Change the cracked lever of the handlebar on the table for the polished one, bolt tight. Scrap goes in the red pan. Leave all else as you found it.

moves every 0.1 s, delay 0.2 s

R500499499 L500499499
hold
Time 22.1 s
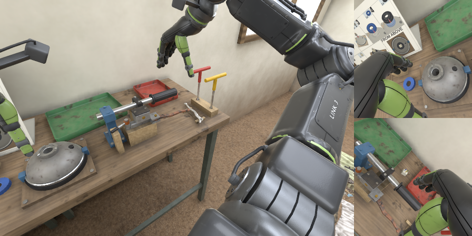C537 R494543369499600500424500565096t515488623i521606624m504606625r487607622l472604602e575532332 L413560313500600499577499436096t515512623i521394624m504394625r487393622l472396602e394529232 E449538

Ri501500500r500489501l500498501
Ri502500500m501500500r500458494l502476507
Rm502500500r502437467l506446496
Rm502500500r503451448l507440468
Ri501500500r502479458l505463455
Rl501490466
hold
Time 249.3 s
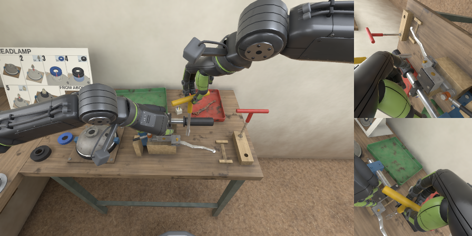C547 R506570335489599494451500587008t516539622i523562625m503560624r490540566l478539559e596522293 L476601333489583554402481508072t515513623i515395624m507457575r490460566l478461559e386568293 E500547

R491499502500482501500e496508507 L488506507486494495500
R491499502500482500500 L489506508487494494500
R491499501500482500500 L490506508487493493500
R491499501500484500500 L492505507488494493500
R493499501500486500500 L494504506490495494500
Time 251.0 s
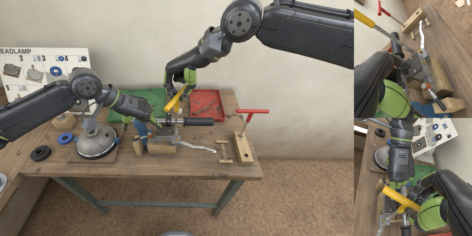C547 R498570338493599489412499548008t516539622i523562625m503560624r490540566l478539559e591531300 L467607339499599514400500493072t515513623i515395624m507457575r490460566l478461559e384571290 E500547

R500501499499493500500
R501504500498486500500
R501506501498483499500
R501505501498482499500e489511509
R500504500498485500500e490507507
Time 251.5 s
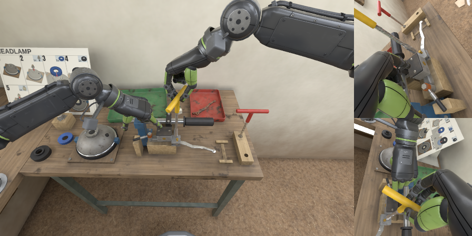C547 R498572338495599487407500536008t516539622i523562625m503560624r490540566l478539559e588535303 L467607339499599514400500493072t515513623i515395624m507457575r490460566l478461559e384571290 E500547

R501502499498490500500 L500499498
R501501498499494500500
R501499499500498500500
hold
hold
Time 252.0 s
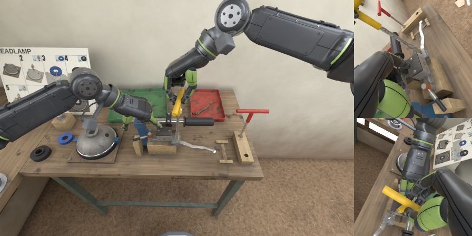C547 R499574338499599483401502516007t516539622i523562625m503560624r490540566l478539559e585537305 L467607339499599514400500493072t515513623i515395624m507457575r490460566l478461559e384571289 E500547

hold
R501499498
hold
R501499498
hold
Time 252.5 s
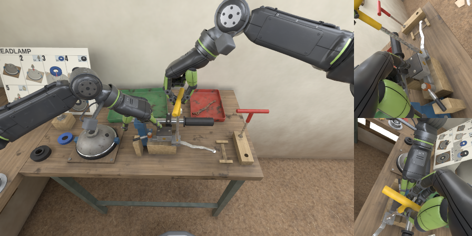C547 R499574338499599484401502517007t516539622i523562625m503560624r490540566l478539559e586537305 L467607339499599514400500493072t515513623i515395624m507457575r490460566l478461559e384571289 E500547

hold
R501499499
hold
R501500498
R501501498500501500500
R501501498500505500500
R501500498500510500500
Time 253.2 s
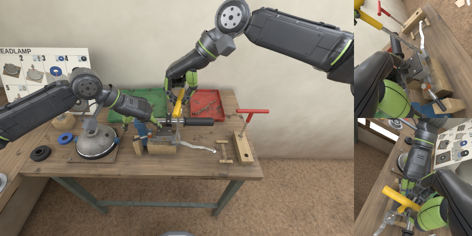C547 R499575338499599484402502517007t516539622i523562625m503560624r490540566l478539559e586538305 L467607339499599514400500493072t515513623i515395624m507457575r490460566l478461559e384571289 E500547

R502499498500512500500
R502499498500512500500
R501499498501512500500
R501499497501512500500
R501500498
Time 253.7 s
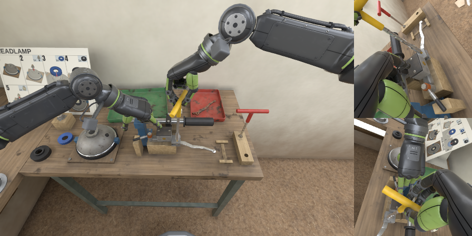C547 R499575337496599484407502537007t516539622i523562625m503560624r490540566l478539559e589535302 L467607339499599514400500493072t515513623i515395624m507457575r490460566l478461559e384571289 E500547

R501500499500503500500
hold
hold
hold
R500501499
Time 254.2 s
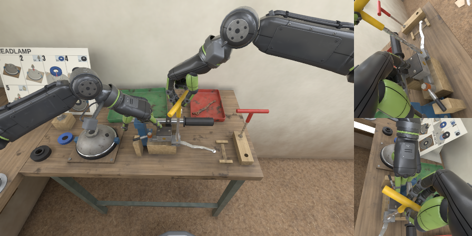C547 R499575337495599485410502544007t516539622i523562625m503560624r490540566l478539559e591534301 L467607339499599514400500493072t515513623i515395624m507457575r490460566l478461559e384571289 E500547

R500503499
R501505498
R501505498
hold
Ri499493498m500496498
Rt503512495
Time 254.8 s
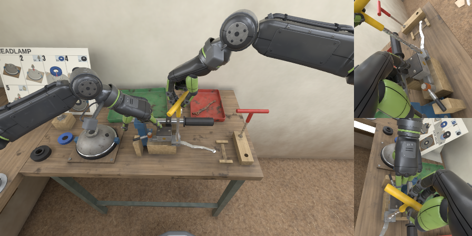C547 R499576337495599485410502544004t515541621i523563625m503557623r490540566l478539559e591535301 L467607339499599514400500493072t515513623i515395624m507457575r490460566l478461559e384571290 E500547

hold
Ri499491497
Rt503510496
hold
R500501499
R500502499
hold
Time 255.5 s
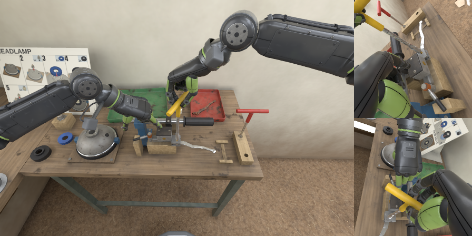C547 R499577337495599485410502544003t515542621i524563625m503556623r490540566l478539559e591535301 L467607339499599514400500493072t515513623i515395624m507457575r490460566l478461559e384571290 E500547

R501502499
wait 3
R501500499
R501498499
R501496500
R500494500
R500494499
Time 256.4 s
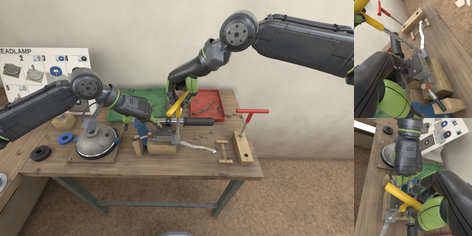C547 R499576337495599484410502544003t515542621i524563625m503556623r490540566l478539559e591535301 L467607339499599514400500493072t515513623i515395624m507457575r490460566l478461559e384571289 E500547

hold
Rm500497498
Rm500496498
hold
Rm501496498
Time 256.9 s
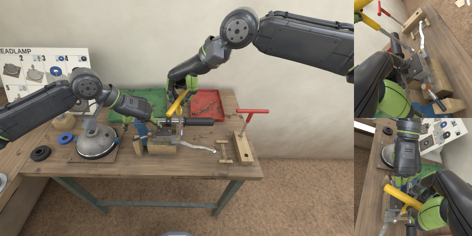C547 R499575337495599485410502544002t515542621i524563625m502554622r490540566l478539559e591535301 L467607339499599514400500493072t515513623i515395624m507457575r490460566l478461559e384571289 E500547

R500499499500498500500
R500499499498493501500e496503503
R500499499496487501500
R500499500495483502500
R499499500495483502500
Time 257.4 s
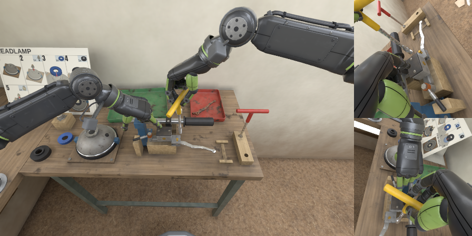C547 R499575337496598481406503534001t515542621i524563625m503553621r490540566l478539559e589536303 L467607339499599514400500493072t515513623i515395624m507457575r490460566l478461559e384571290 E500547

R500499499496486501500
R500499498497489501500
hold
R500499499
hold
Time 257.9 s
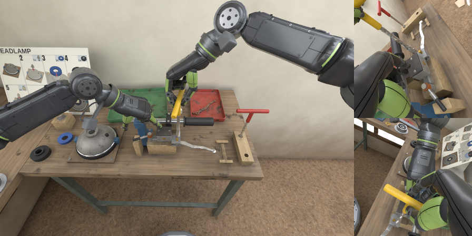C547 R499575337499597474401502512001t515542621i524563625m503553621r490540566l478539559e584541306 L467607339499599514400500493072t515513623i515395624m507457575r490460566l478461559e384571289 E500547

hold
hold
R501499495
R501499491
R501499492
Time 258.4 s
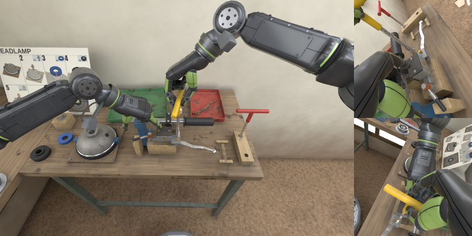C547 R499576336499597474401502512001t515542621i524563625m503553621r490540566l478539559e584541306 L467607339499599514400500493072t515513623i515395624m507457575r490460566l478461559e384571289 E500547

hold
hold
hold
R500499498
R499498496
hold
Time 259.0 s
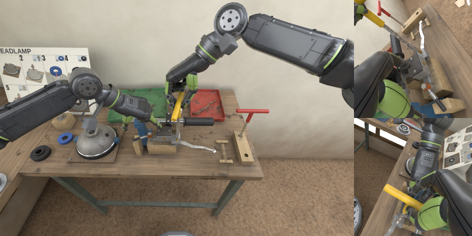C547 R499576335499597474401502512001t515542621i524563625m503553621r490540566l478539559e585541306 L467607339499599514400500493072t515513623i515395624m507457575r490460566l478461559e384571289 E500547

hold
hold
R500499499
R500500498
R500502498
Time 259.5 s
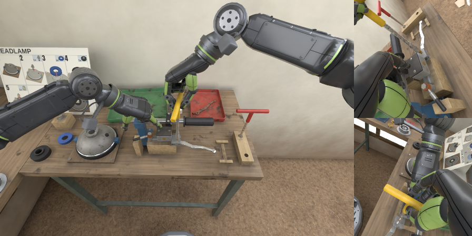C547 R499575334499597474401502512001t515542621i524563625m503553621r490540566l478539559e585541306 L467607339499599514400500493072t515513623i515395624m507457575r490460566l478461559e384571289 E500547

R501503499
R501501499500505500500e503496498
R502499498500510500500
R502499497500512500500
R502499497501512500500
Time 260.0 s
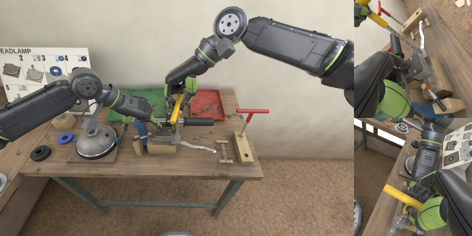C547 R499577334497597474402502519001t515542621i524563625m503553621r490540566l478539559e587540305 L467607339499599514400500493072t515513623i515395624m507457575r490460566l478461559e384571289 E500547

R502499497500513500500
R501499497500512500500
R501500498500507500500
hold
hold
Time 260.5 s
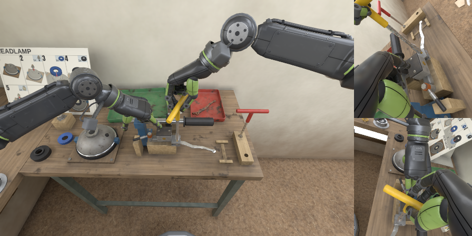C547 R499577333492597476408502538001t515542621i524563625m503553621r490540566l478539559e591538302 L467607339499599514400500493072t515513623i515395624m507457575r490460566l478461559e384571290 E500547

R500500499
hold
hold
hold
hold
R501500499
hold
R501501499
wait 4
R500502499
R500504499
R501505499
R501505499m500497498
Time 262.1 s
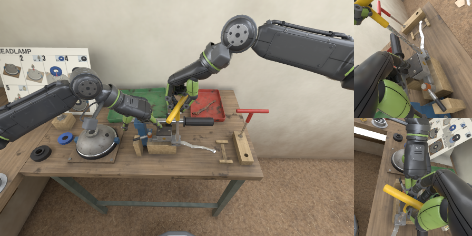C547 R499578333492597475408502538000t515543621i524563625m503552621r490540566l478539559e591538302 L467607339499599514400500493072t515513623i515395624m507457575r490460566l478461559e384571290 E500547

R501505499
hold
Ri498492498
hold
hold
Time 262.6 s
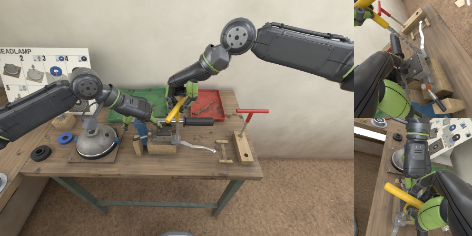C546 R499579334491597476408501538000t515543620i524564625m503550619r490540565l478539559e591539302 L467607339499599514400500493072t515513623i515395624m507457575r490460566l478461559e384571290 E500547

hold
R501497498
R501491498
R500487499t503509496
R499485499t502511495e498490499
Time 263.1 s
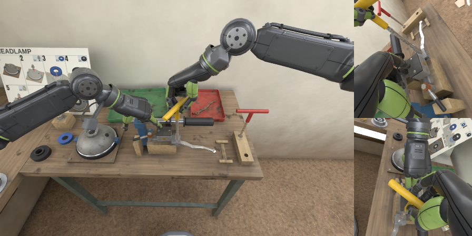C547 R499578333492597475408502538000t515544620i524564625m503550619r490540565l478539559e591538302 L467607339499599514400500493072t515513623i515395624m507457575r490460566l478461559e384571289 E500547

R500489498t502512494m501497498e499492499
Rt502513494
Rt502513494
Ri499494498
hold
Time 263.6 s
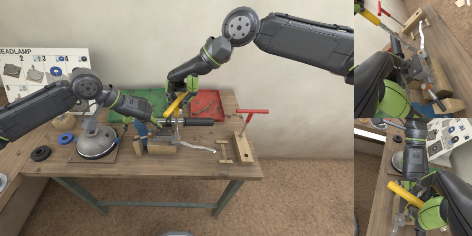C547 R499574333492597475408502538000t515545620i524564625m503550619r490540565l478539559e591536302 L467607339499599514400500493072t515513623i515395624m507457575r490460566l478461559e384571289 E500547

hold
R501501503497503500500i499492498
R502504507494505500500
R502505507494504500500
R502503505496503500500
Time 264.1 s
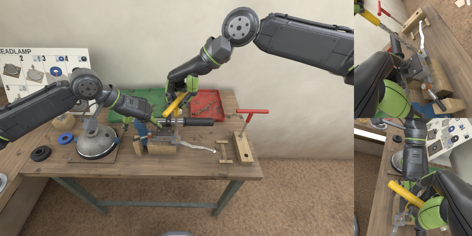C547 R499575334491596473409503541000t515546619i524565625m503550619r490540565l478539559e590537302 L467607339499599514400500493072t515513623i515395624m507457575r490460566l478461559e384571290 E500547

R501501502498502500500
hold
hold
hold
hold
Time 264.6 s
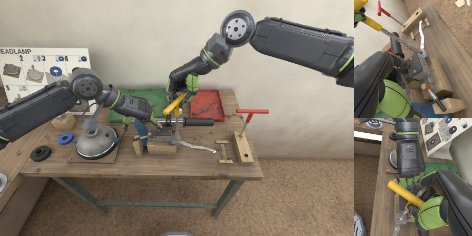C547 R499577336490594468410506544000t515546619i524565625m503550619r490540565l478539559e589538303 L467607339499599514400500493072t515513623i515395624m507457575r490460566l478461559e384571289 E500547

R501499498
R502499497
hold
R501498499
hold
hold
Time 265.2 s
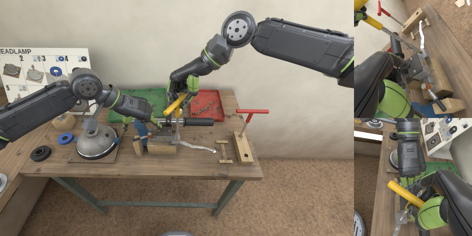C547 R499577336490594468410506544000t515546619i524565625m503550619r490540565l478539559e590538302 L467607339499599514400500493072t515513623i515395624m507457575r490460566l478461559e384571289 E500547

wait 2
R501499498
R501501498
R501503499500501500500
R501502499500505500500
R501500498500510500500
R501499497500512500500
